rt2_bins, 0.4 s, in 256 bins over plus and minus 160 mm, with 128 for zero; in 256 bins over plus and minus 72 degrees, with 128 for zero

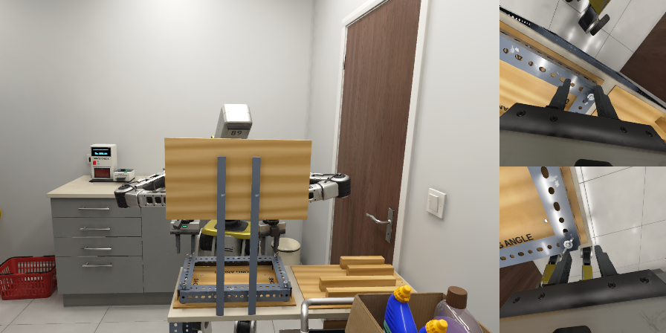R 361 -76 76, 0 -1 -100, 27 -96 1, 44. L 275 242 77, -5 -2 -100, -56 83 1, 44. Base. Camera 1503 411 631, -96 -20 -17, -21 98 3

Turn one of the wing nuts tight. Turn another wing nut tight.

0 160 133 128 128 128 128 152 157 143 128 128 128 128 151 128 128 128
